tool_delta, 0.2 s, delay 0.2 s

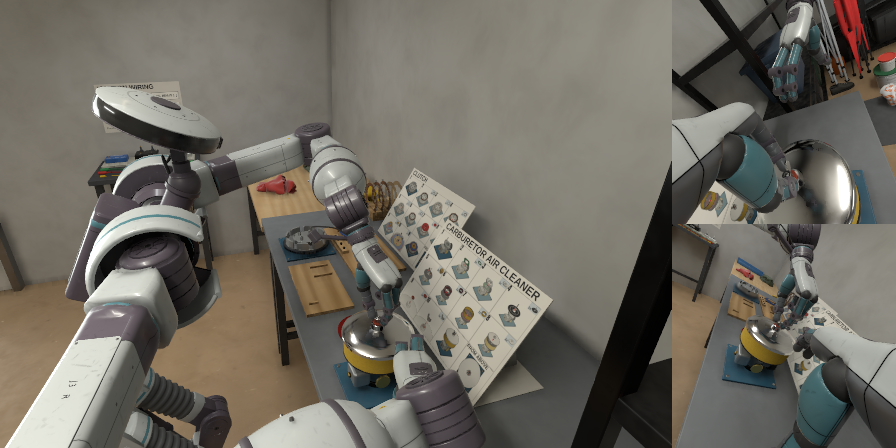R 115 593 504, 3 97 25, 13 -25 96, 119, tips 21 -39 134, 30 155 135, 6 155 137. L 90 577 738, 4 100 -4, -66 6 75, 3, tips 26 -42 152, 24 -75 154, 9 -56 78. Base. Camera 774, 0 43 90, 100 1 0

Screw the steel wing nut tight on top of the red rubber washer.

R500499500500500500500t500500500i501500501m500500500 L502500500500503536497t497486496i502515495m500500500 B500500500
